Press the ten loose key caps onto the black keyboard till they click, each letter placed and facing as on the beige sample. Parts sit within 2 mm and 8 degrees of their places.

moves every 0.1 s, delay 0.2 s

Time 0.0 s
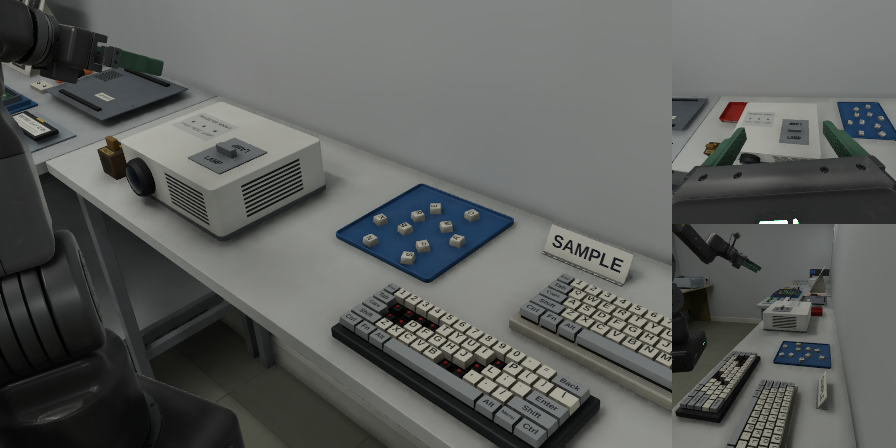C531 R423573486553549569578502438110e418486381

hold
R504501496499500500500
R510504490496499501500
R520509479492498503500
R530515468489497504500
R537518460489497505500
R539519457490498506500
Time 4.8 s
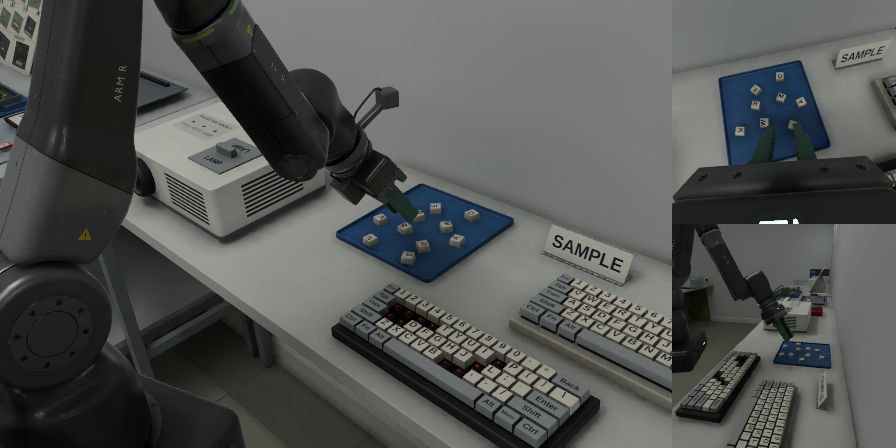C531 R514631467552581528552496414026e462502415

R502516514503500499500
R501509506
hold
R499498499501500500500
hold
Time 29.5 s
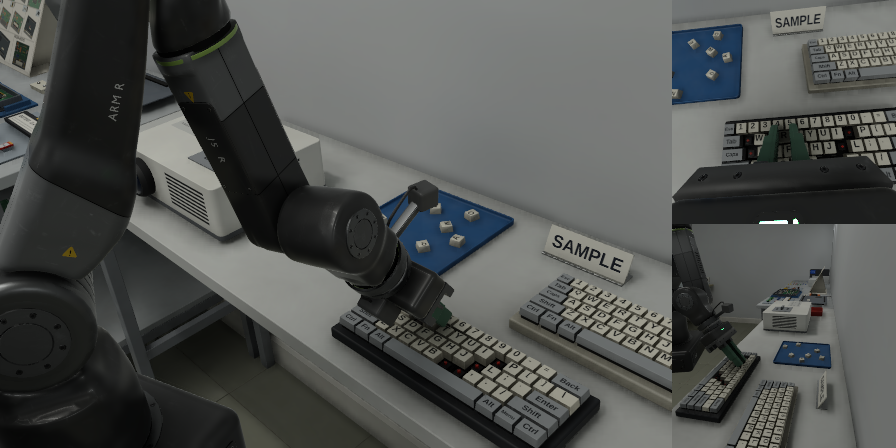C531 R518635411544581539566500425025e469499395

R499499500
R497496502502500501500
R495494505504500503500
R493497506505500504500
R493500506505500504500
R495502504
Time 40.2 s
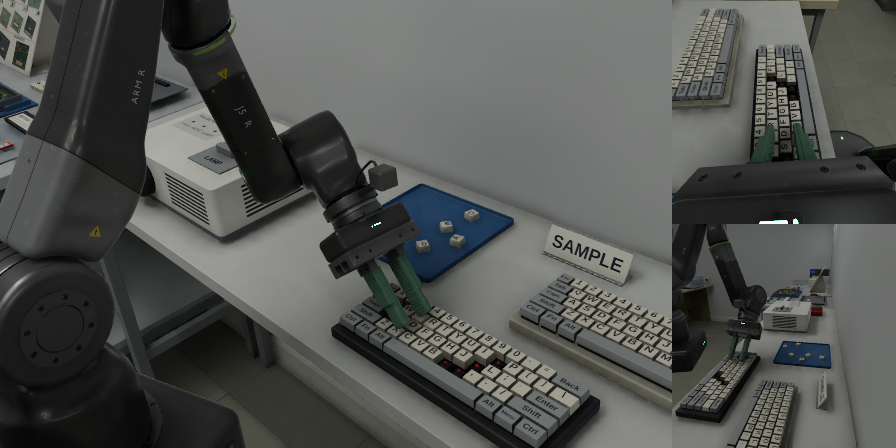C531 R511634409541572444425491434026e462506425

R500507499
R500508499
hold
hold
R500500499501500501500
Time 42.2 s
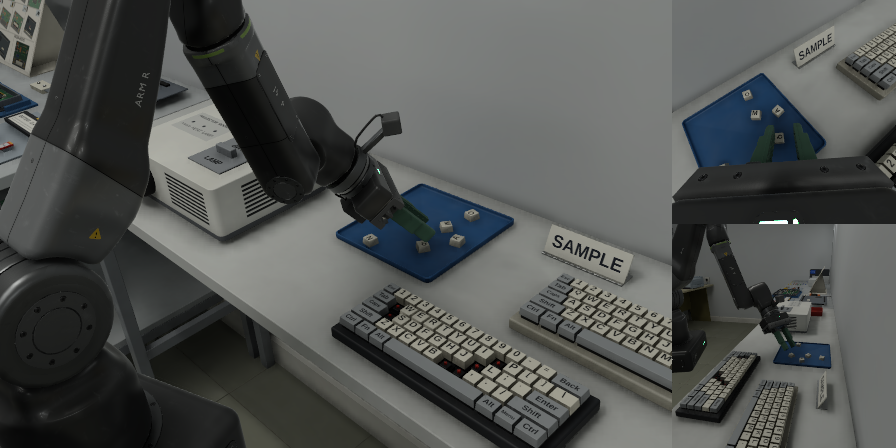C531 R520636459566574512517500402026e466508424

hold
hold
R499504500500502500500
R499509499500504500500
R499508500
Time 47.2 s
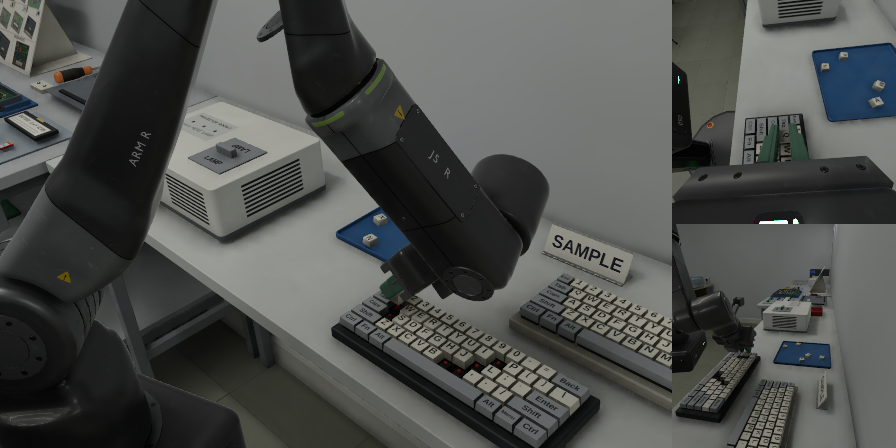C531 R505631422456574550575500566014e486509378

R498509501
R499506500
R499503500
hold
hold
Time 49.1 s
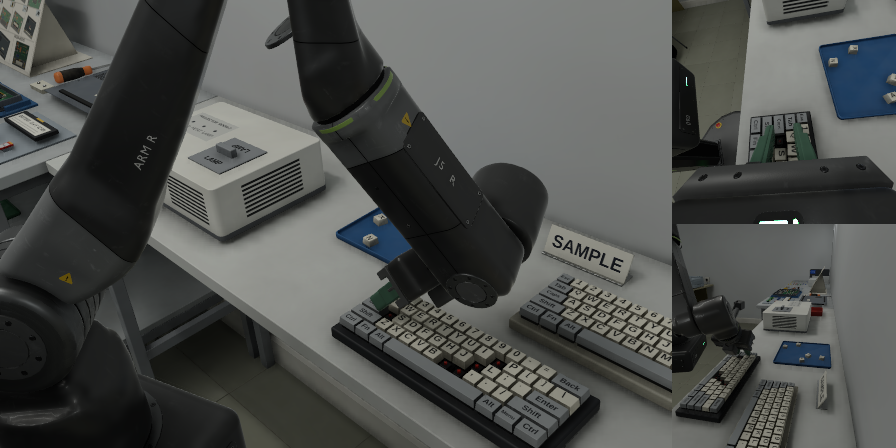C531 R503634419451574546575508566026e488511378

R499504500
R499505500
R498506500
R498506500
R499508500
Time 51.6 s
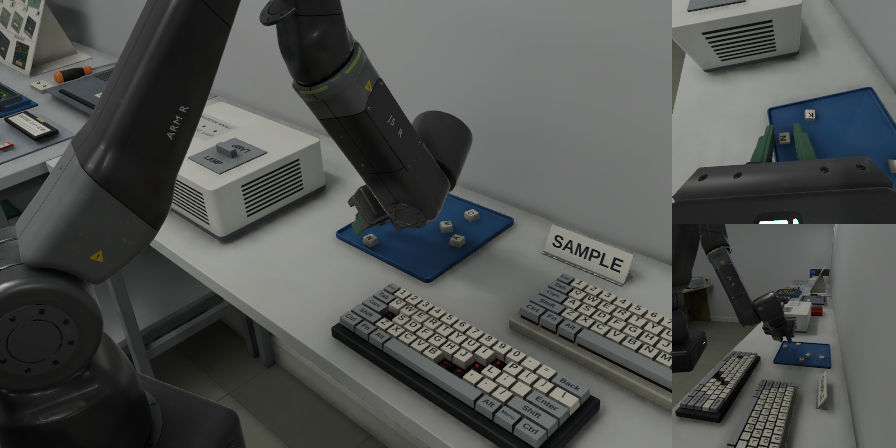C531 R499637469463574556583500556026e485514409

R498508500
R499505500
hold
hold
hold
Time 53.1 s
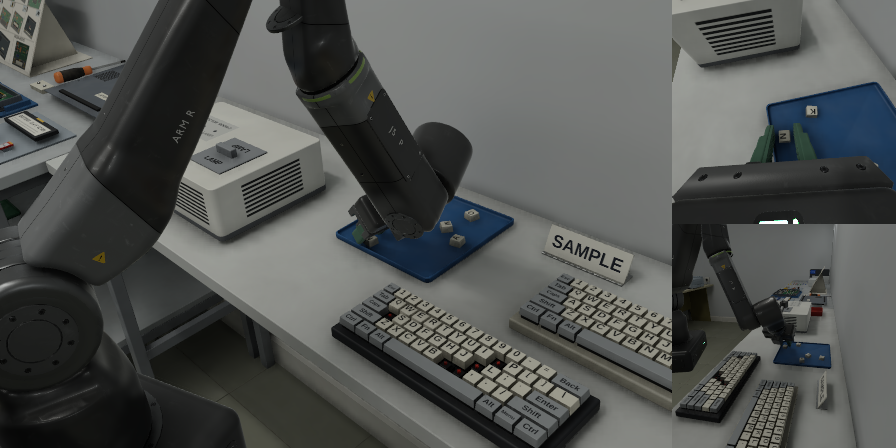C531 R499640469463574556583500556026e487517410

hold
hold
hold
R498498499
R498488499501500498500
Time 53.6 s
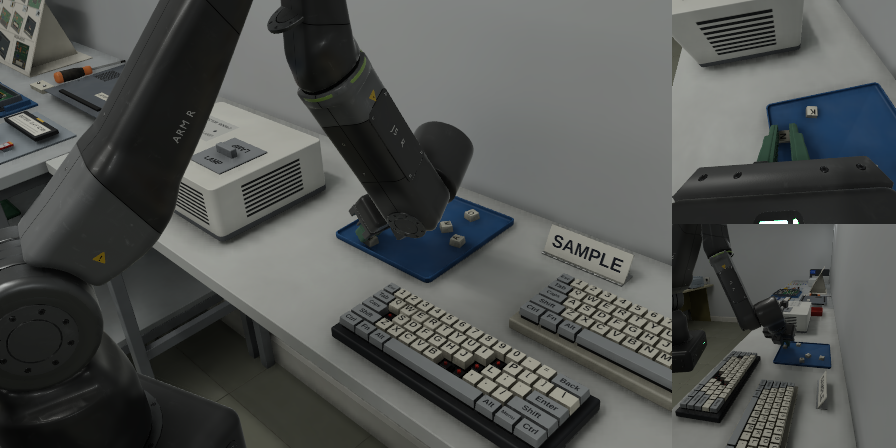C531 R499640469462574555583500556014e487517410

R499478499501501496500
R499475497500503496500
R500478495499507497500
R503483488496517499500
R505487480492526502500
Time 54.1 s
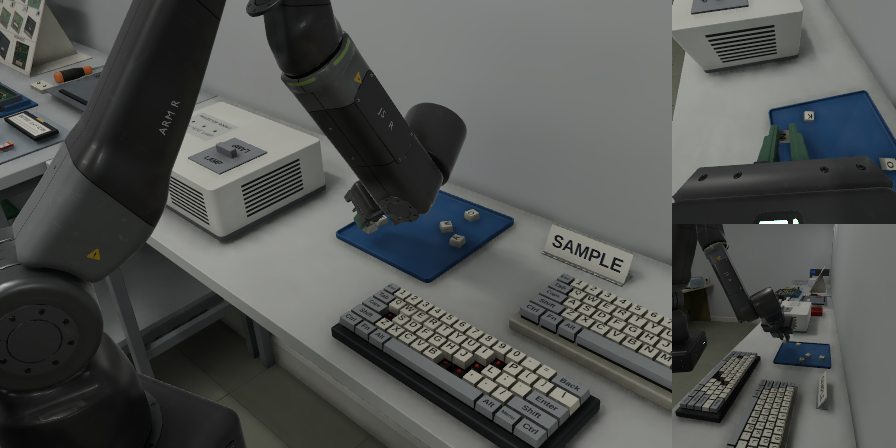C531 R499632468468575557584496553014e479509406

R506492474490532503500
R507497471490535504500
R507500470491536504500
R508500470491537504500
R508500470492537504500
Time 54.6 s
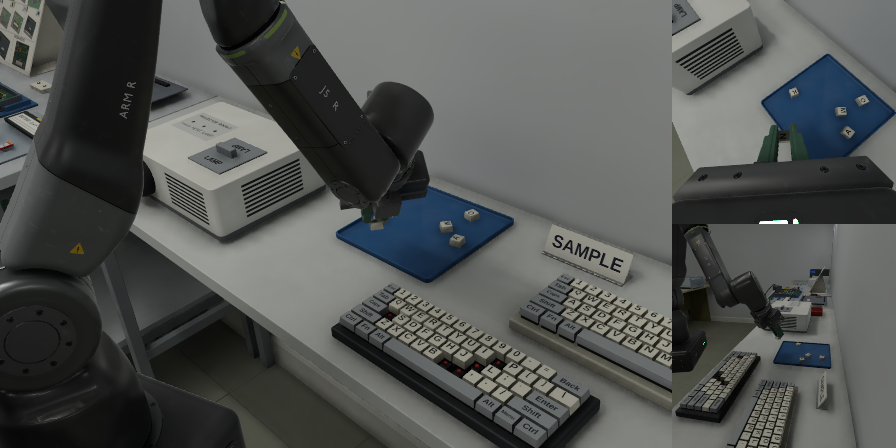C531 R503627456496583555600504501014e467499399

R508500470493536503500
R507500469494535501500
R507500469495535501500
R507500468495536500500
R507501468496536499500
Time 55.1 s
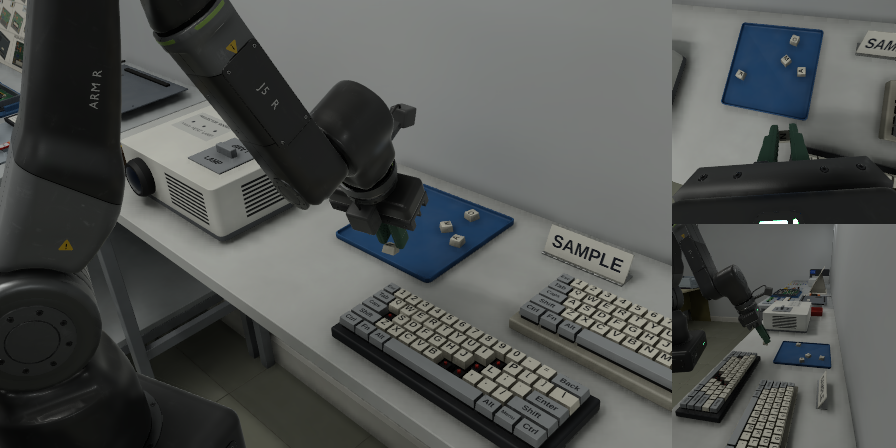C531 R508627439523590537577506437014e457494396

R506500468497535498500
R506500468497535497500
R506500468497534496500
R505500468497534495500
R505500468497534494500
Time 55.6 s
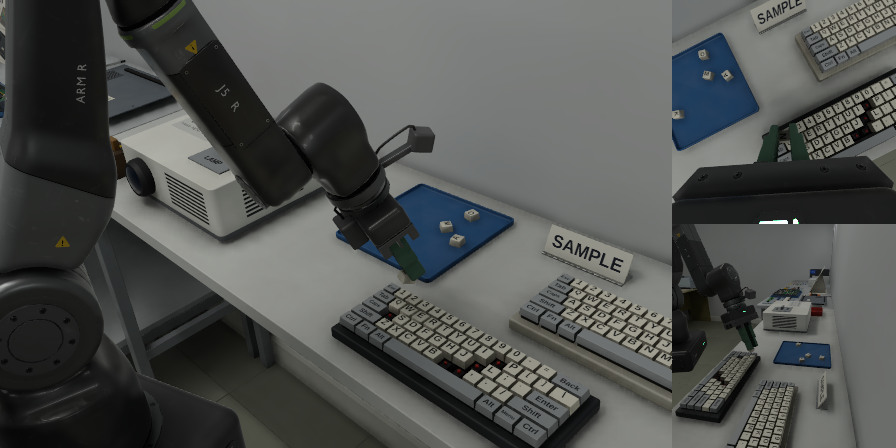C531 R513627421542590509520500402014e454493396

R505501468497533492500
R504502469496533491500
R504502469496533491500
R504503470496531490500
R503505473495528490500
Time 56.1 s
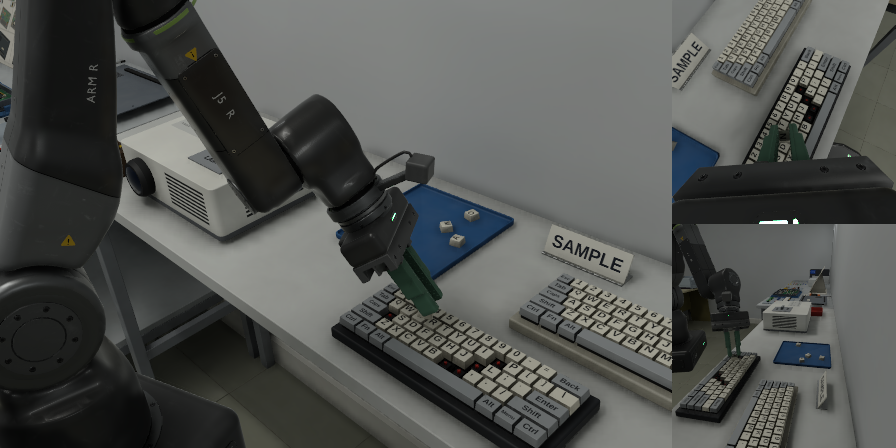C531 R517628403549583475458497409014e458496402

R502507480495521493500
R501507488496513496500
R500504494498506498500
hold
hold
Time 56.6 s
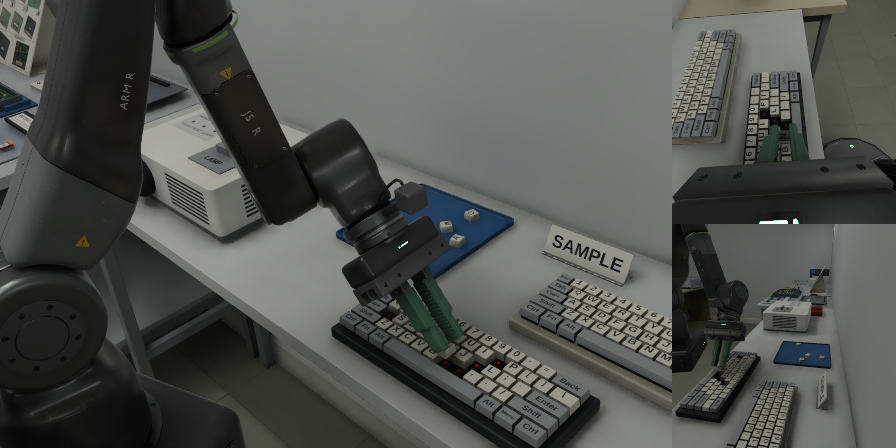C531 R519631392544574450426500433014e467502408

R499499500500500500500
hold
R499500500
R499504501
R499507501
R499508501500501500500
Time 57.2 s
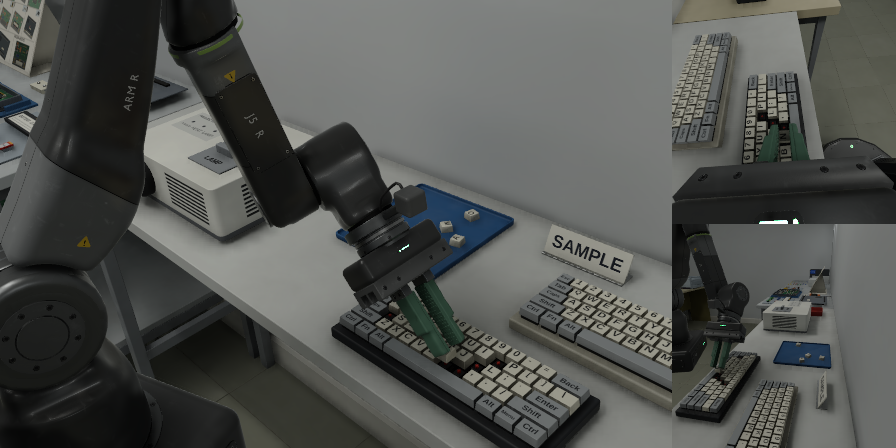C531 R519631392544574450425500434014e468502409

R499507500
hold
hold
hold
R499500500500500500512
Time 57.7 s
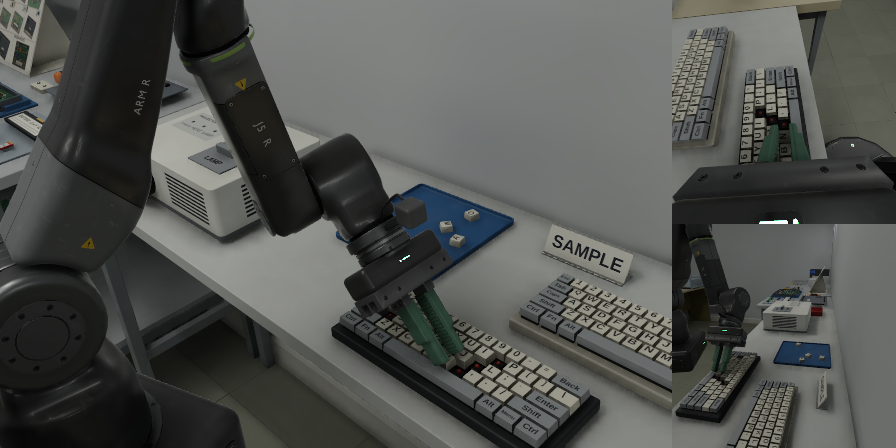C531 R519635392544574449425500434014e470504410

hold
hold
hold
hold
hold
R498497498500500501500
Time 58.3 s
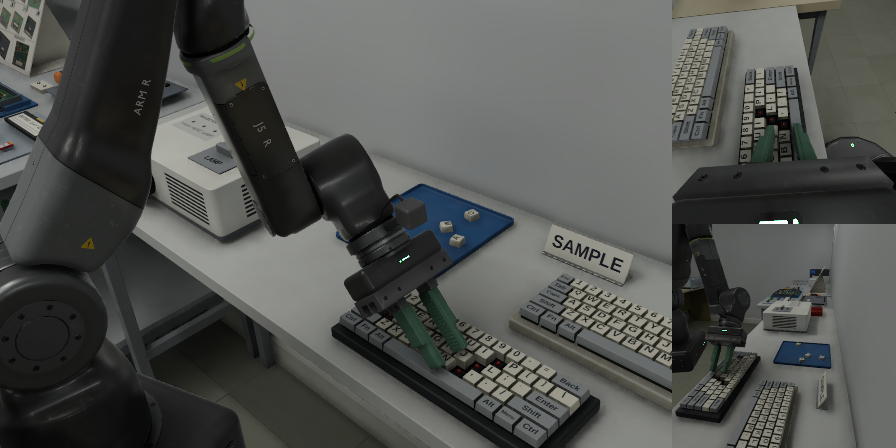C531 R519635392544574449425500434026e470504410

R496495496498500502500
R493495494497500504500
R491498494496500505500
R493501495496500504500
R496503497
R499504499
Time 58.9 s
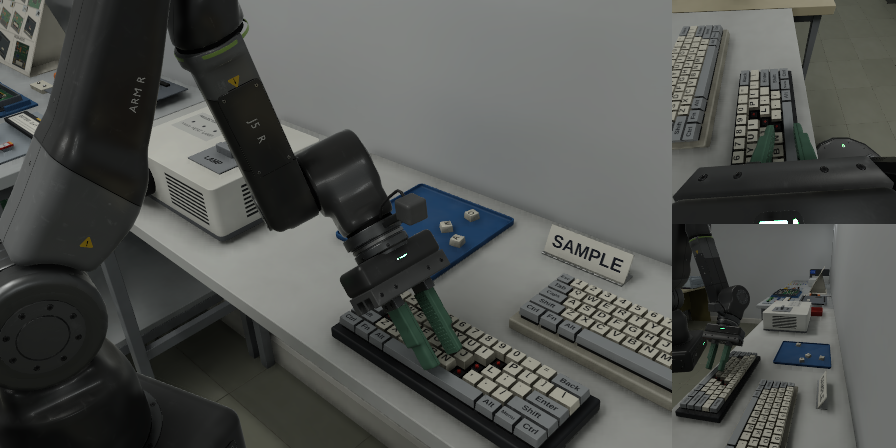C531 R516633390539574446425492434026e469504411

R499504500
R499505500
R499506500
R500507500
R500508499
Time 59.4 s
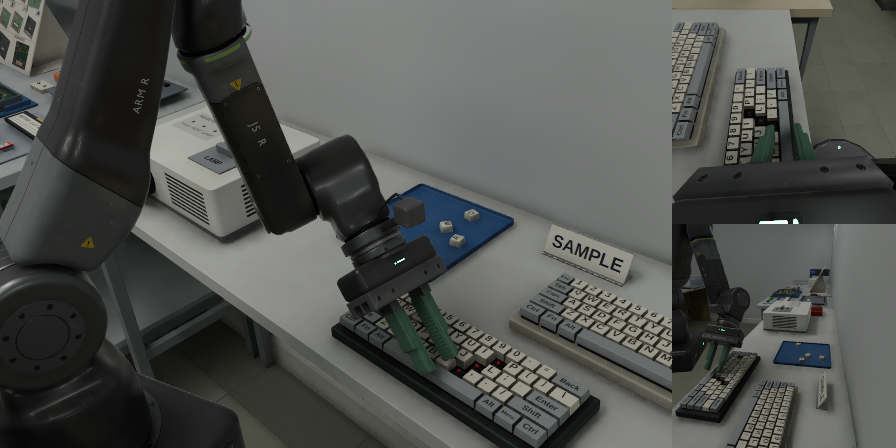C531 R515634390540573445425491435026e470505412

R499508499
hold
hold
R499501500502500501500
R500493501503499500500
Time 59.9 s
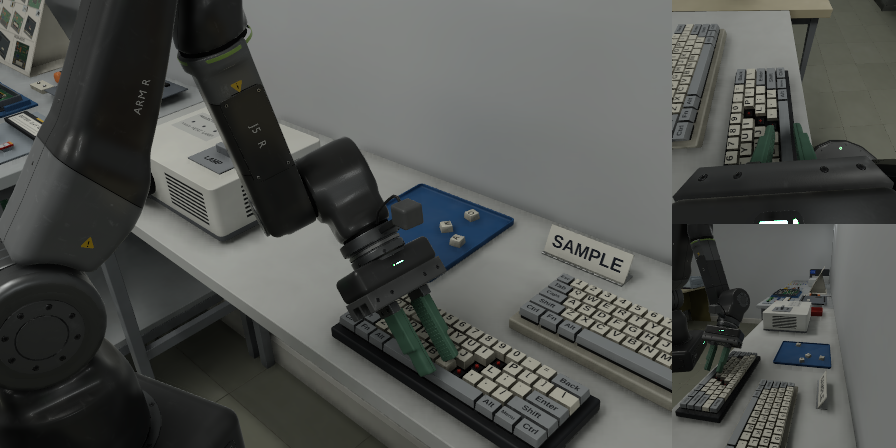C531 R515635390540573444425492435026e470505412

R501487507503496499500
R502485517503493498500
R507488533503488498500
R511491546503483499500
R512495553503481500500
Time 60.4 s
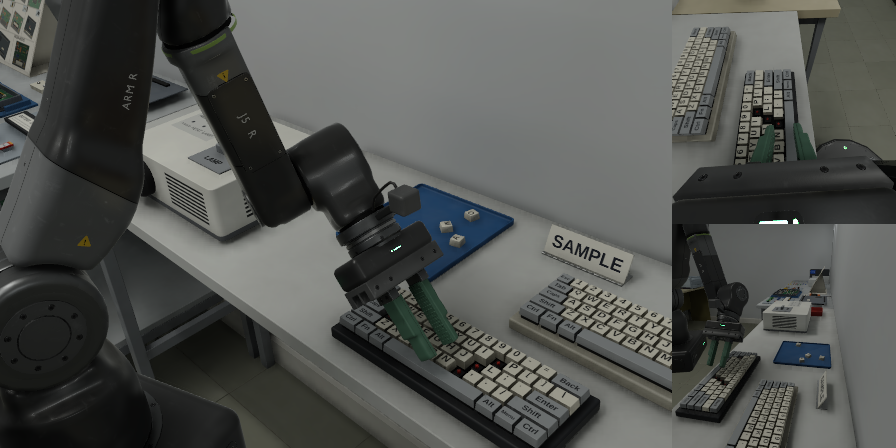C531 R516630395546574452430497429026e463500410

R513497556503481501500
R513499557502481501500
R513500557502481500500
R513501557502481500500
R512501557502482500500
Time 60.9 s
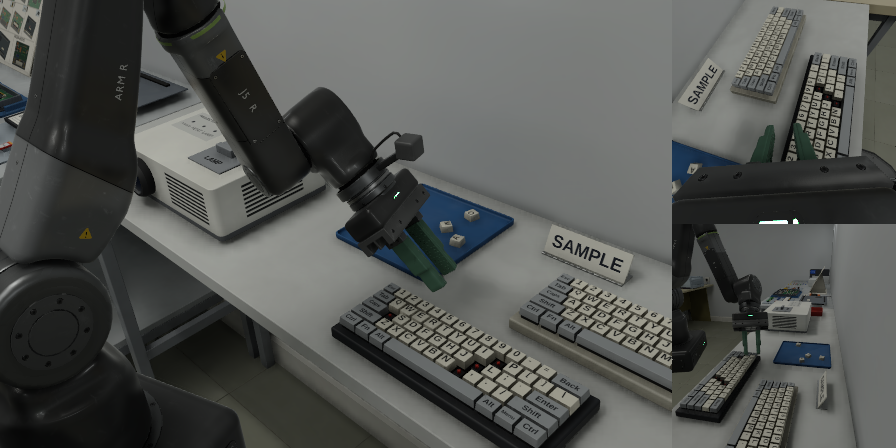C531 R522628425559576474459500409026e459501417

R512503556501483499500
R513506556501483499500
R512510555501484500500
R511512550500485500500
R508514537499489500500
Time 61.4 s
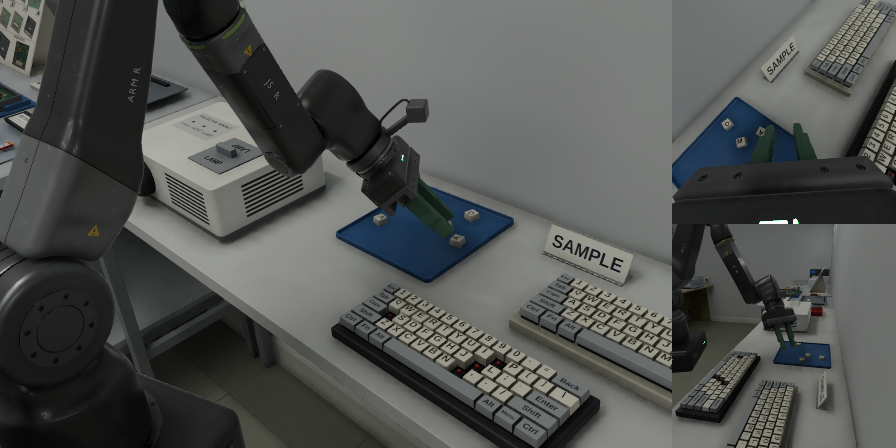C531 R528630457564577495491501400026e461508427

R505515523499493501500
R502509511
hold
R499499499
hold
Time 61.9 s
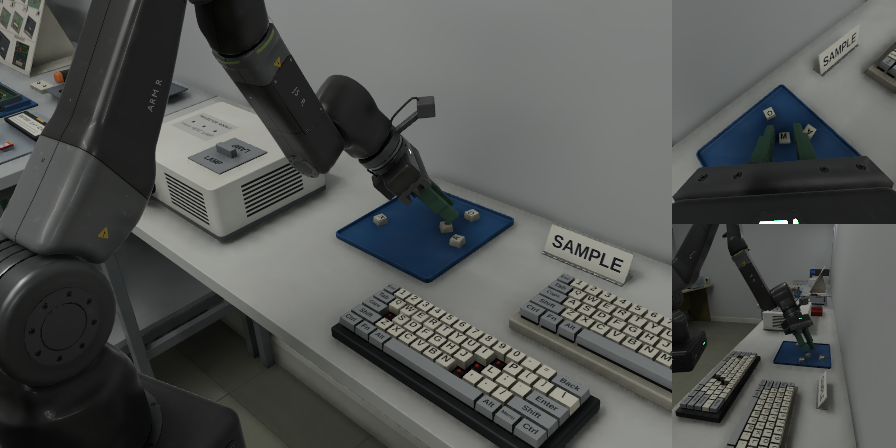C531 R531637472563577503506499400026e465514434

hold
hold
hold
R500499499
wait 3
R499505500
R498510500500499500500
R499509500
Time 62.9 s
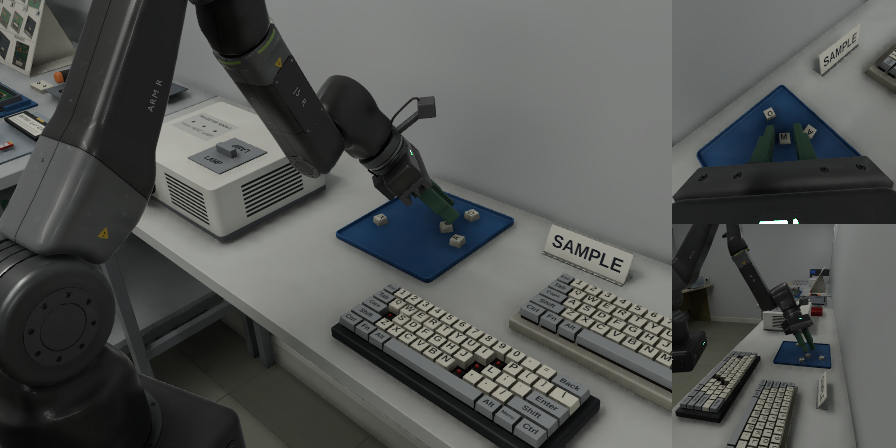C531 R531637472563577504506500400026e465514434

R499505499
hold
hold
R500500500
hold
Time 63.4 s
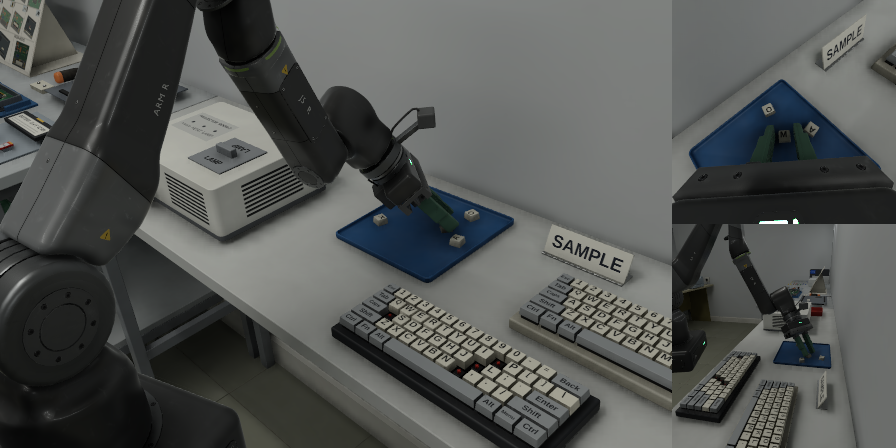C531 R531641472563577504507500400026e467516435

R499499499500500500474
R499499499
hold
hold
hold
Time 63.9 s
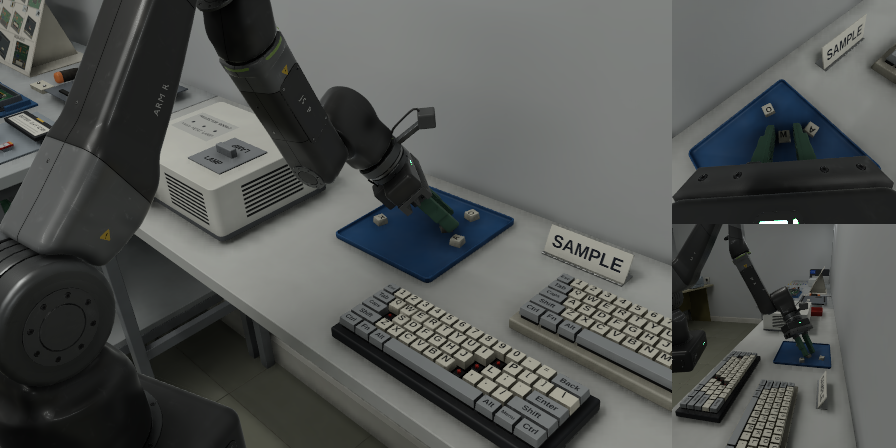C531 R531641472563577504507500400015e467516435

hold
R499497500
R499487499502500499500
R499478498503500498500
R499475494502499498500
R498478488500496500500
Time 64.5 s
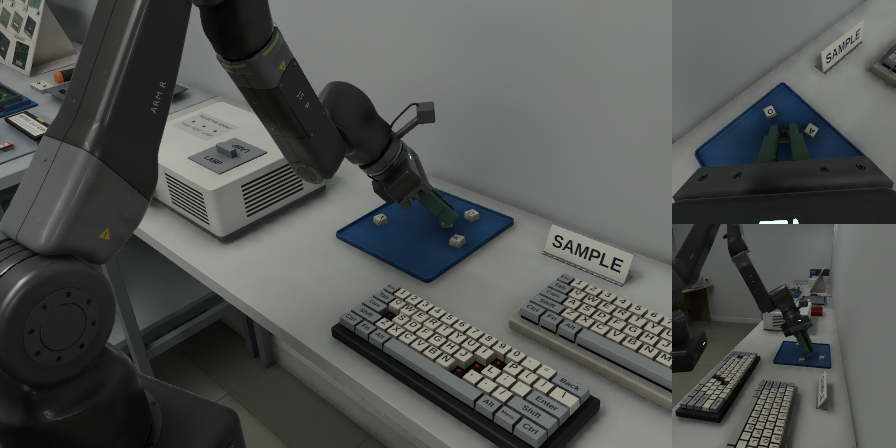C531 R531636472564576506507502400014e465513432

R496482474498491505500
R494487459496487510500
R493492448495484512500
R491497444496483511500
R491500443499483508500
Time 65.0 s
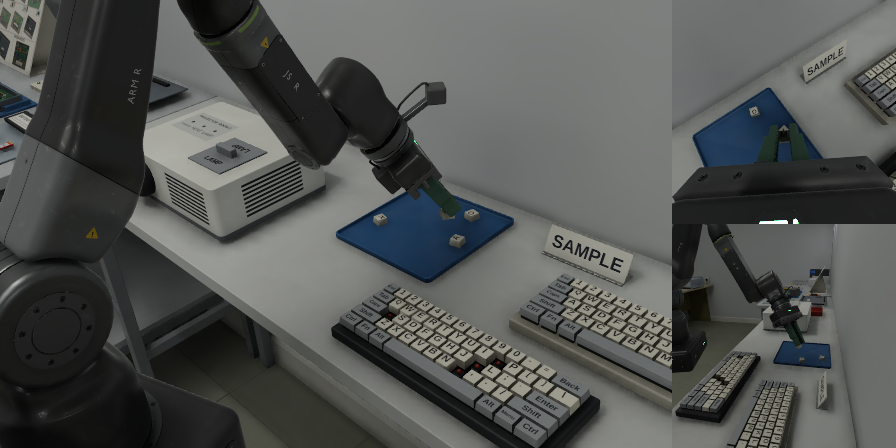C531 R529627455553584513526499403014e462502415

R491501445501484506500
R492501457501488504500e497494477
R494501472502492501500e495497493
R494502480501495499500
R496500480501496499500
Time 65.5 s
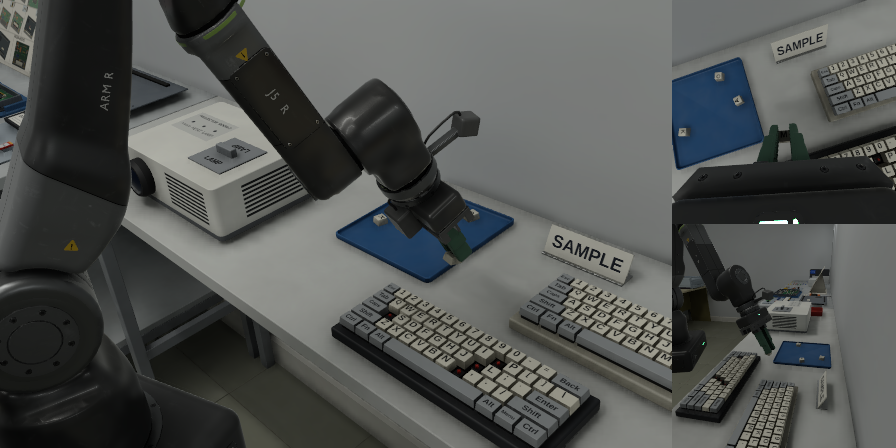C531 R527627430539588526549504413014e462497399

R496499480501495500500
R496500475502494499500
R493502461503493496500
R491503449504492493500
R491503445504493491500
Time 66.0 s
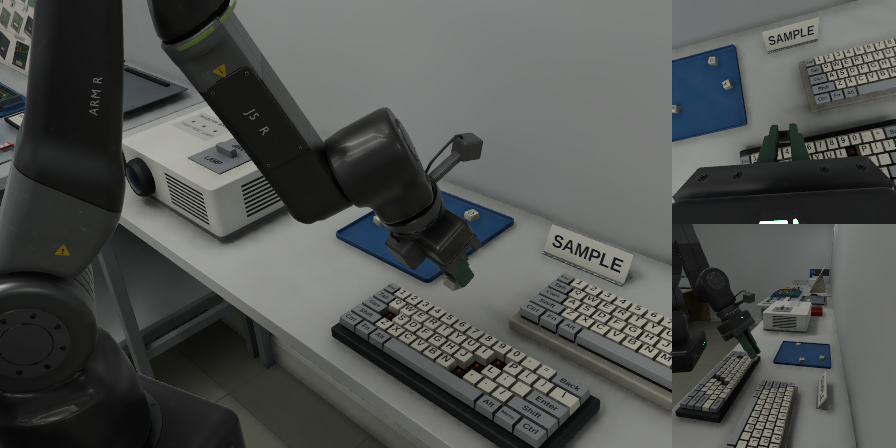C531 R525628415539586534559505419014e463496390

R491505449503495490500
R493506462501497492500
R496506477499498495500
R498504491499499498500
R499501498
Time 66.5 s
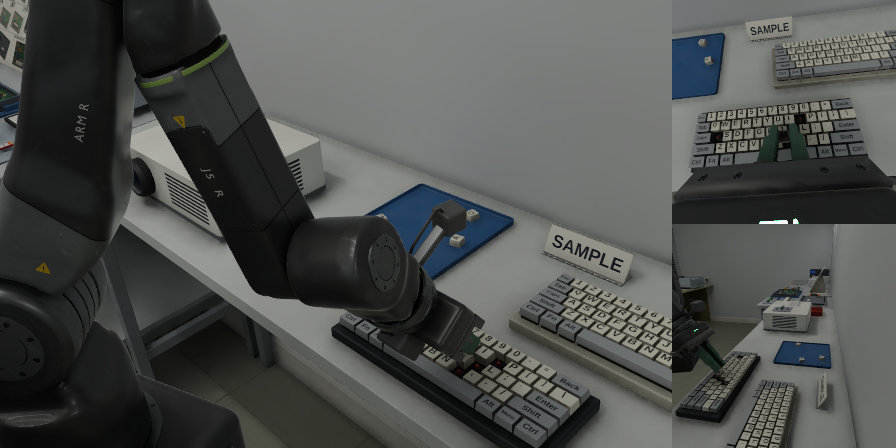C531 R522631391547577542566500425014e470498376

hold
hold
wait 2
R499500502
hold
hold
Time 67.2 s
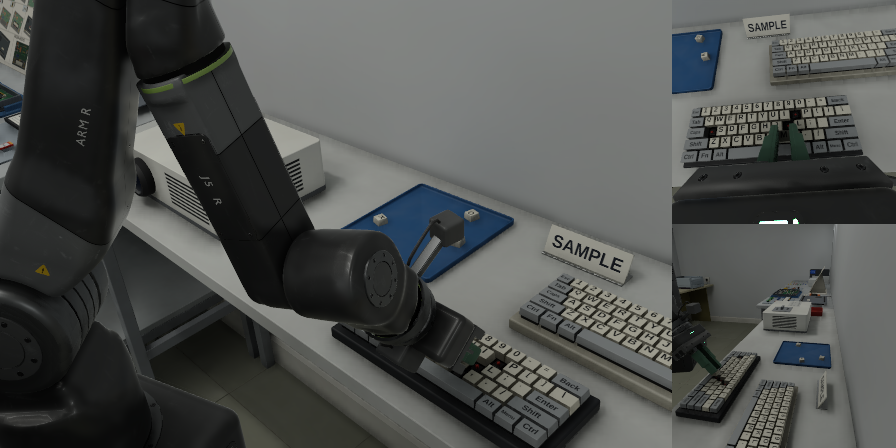C531 R522631391548577542566500425014e470499376

R499500501
R499504501
R499508502
R499508501
R499506501
R499503501
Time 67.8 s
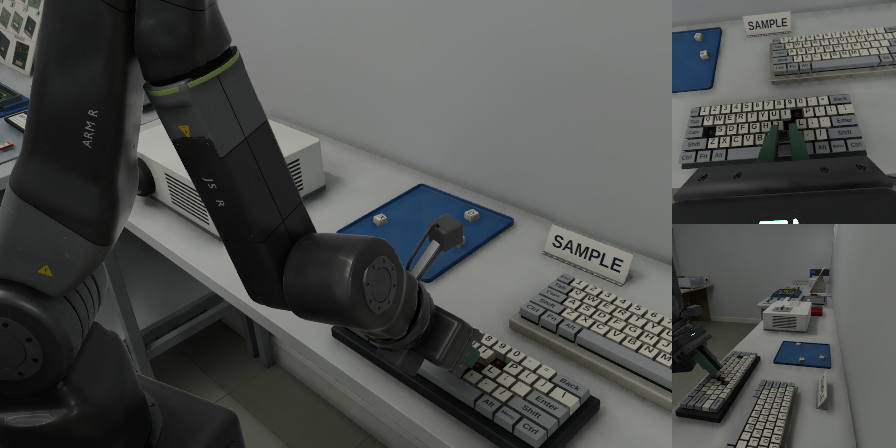C531 R522634392548577542566500425014e474501377

hold
R499500500
hold
R499499500500500500511
hold
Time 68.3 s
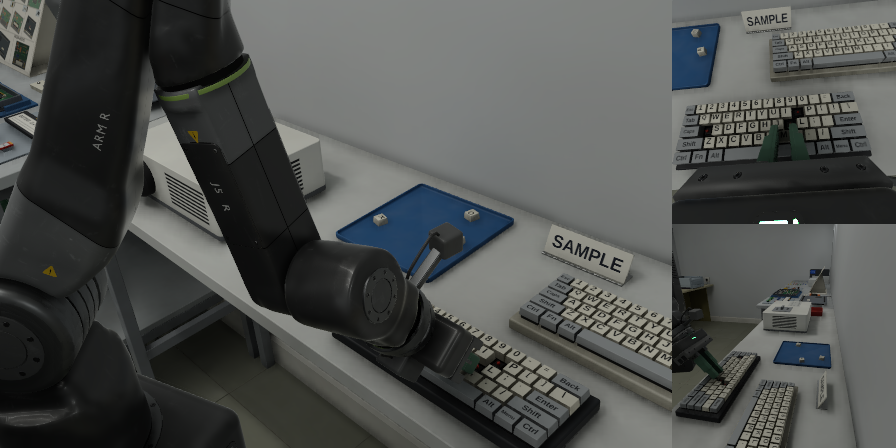C531 R522635392548577542566500425014e475501377

hold
hold
R499499501
R497497503502500501500
R495495506504500503500
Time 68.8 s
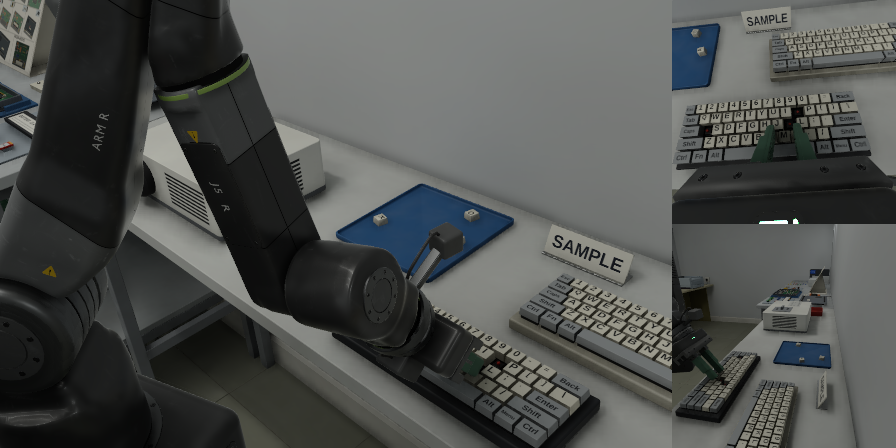C531 R522635392547577542566500425025e475501377

R494497507505500504500
R493500507505500504500
R495503505
R497504502
R499504501
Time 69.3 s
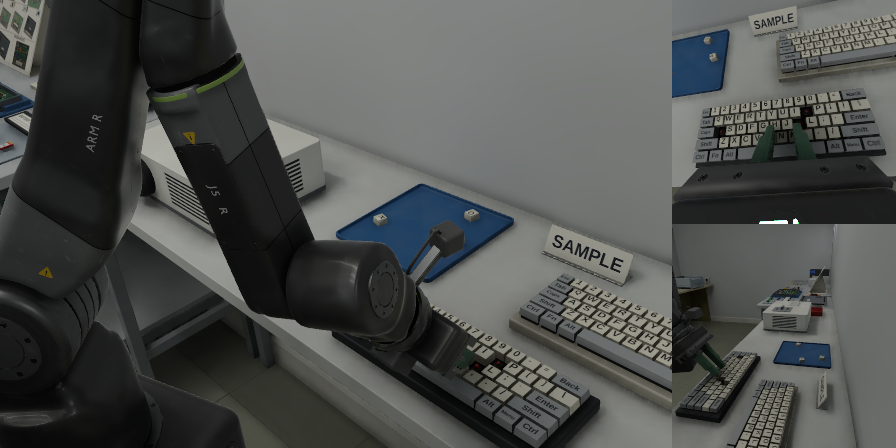C531 R519634394543577547566509425025e474501375

R499504501
R499505501
R499507501
R499507501
R499508501
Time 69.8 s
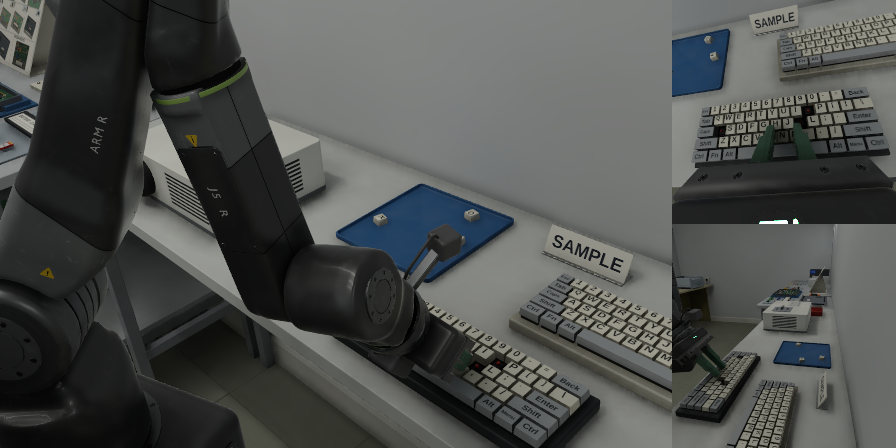C531 R519635394544576548566509425025e475502375

hold
hold
R499501501500500501500
R499494503500500499500
R501488509499499497500
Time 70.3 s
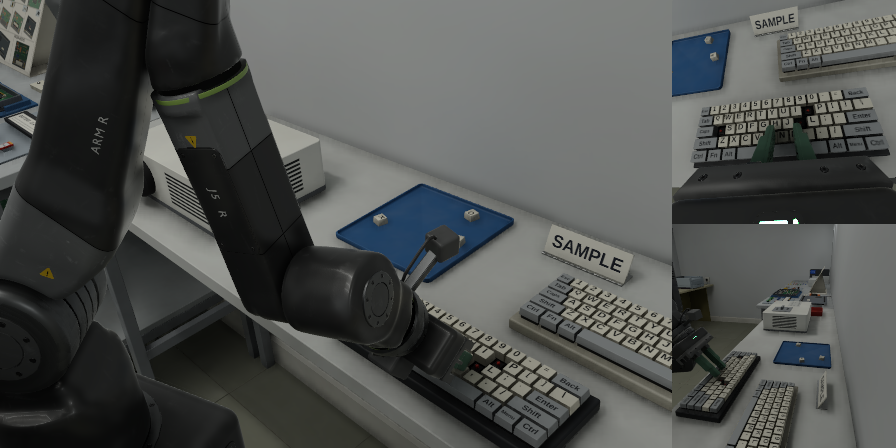C531 R519635394544576548566508425025e475502375

R502485518498497497500
R506487533498495497500
R510491546498493497500
R512495554498492497500
R513497556499493497500
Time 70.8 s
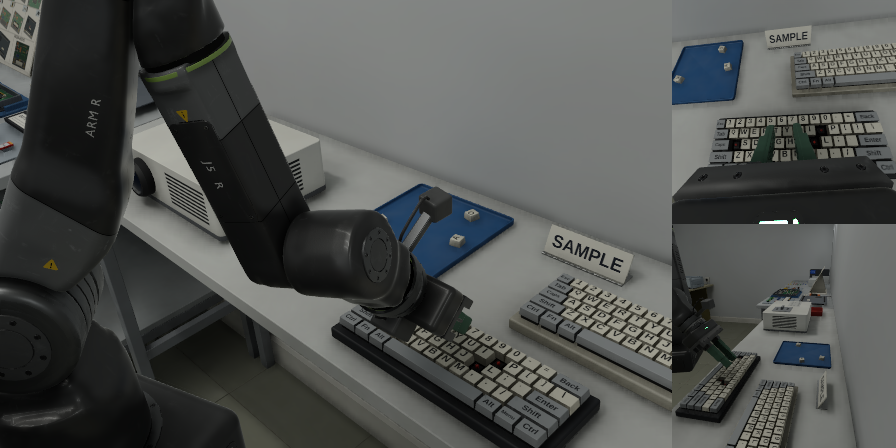C531 R522629408545575549572502430025e469498385

R513499556499494498500
R513501556500495498500
R513503556500497498500
R513506555500498499500
R512509553501499500500
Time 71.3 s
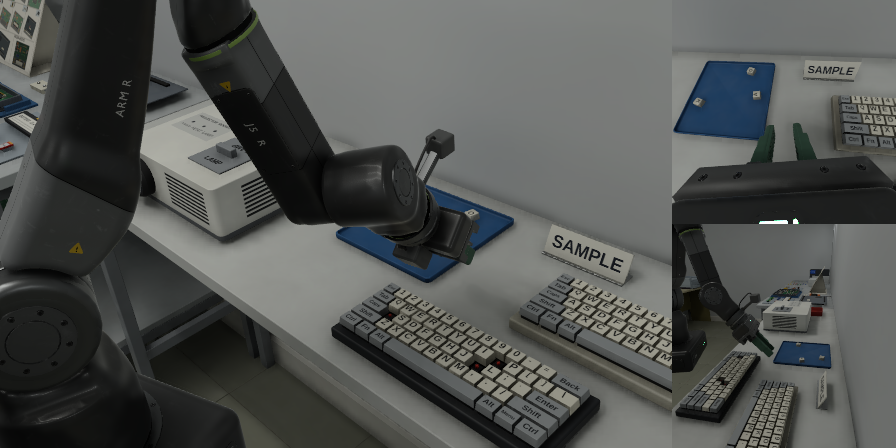C531 R528629439543574552578498438025e468501404

R511512549
R508514537500500501500
R505514523500500502500
R502508509
R500502502
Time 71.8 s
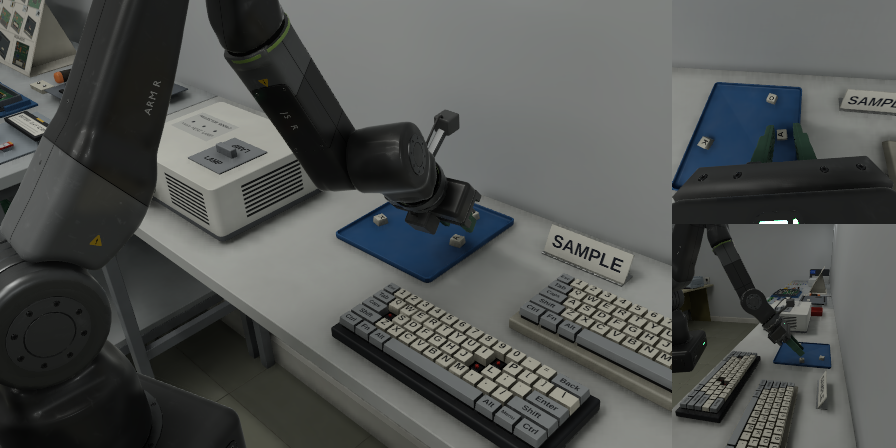C531 R533636463541575553579500438025e472509420

hold
hold
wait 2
R499499497
hold
hold
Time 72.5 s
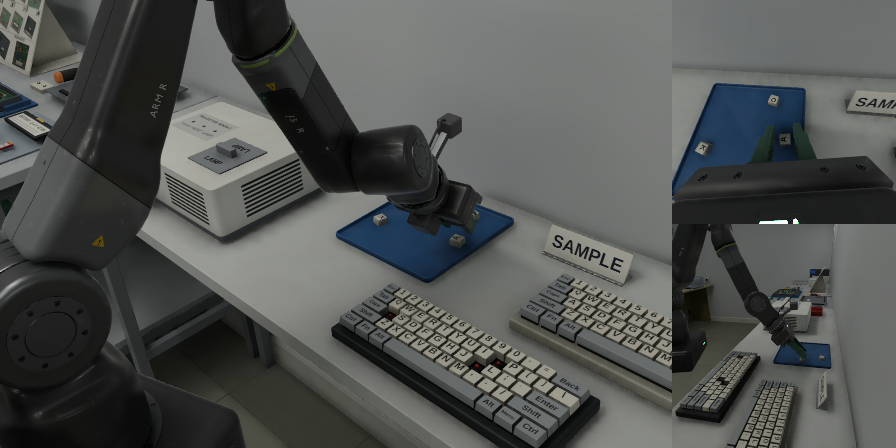C531 R533637463541574553579500438025e472510421

hold
R498504500
R498508501500499500500
R498508501
R499505500
hold
